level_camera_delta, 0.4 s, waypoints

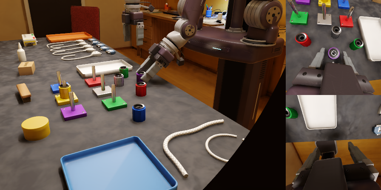R -44 224 1088, 0 100 0, -57 0 82, 94. L -1 299 838, -68 71 -19, -28 -1 96, 56. Camera 328, 0 41 91, 100 0 0

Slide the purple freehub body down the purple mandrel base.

R500500500 L500500500500500500468
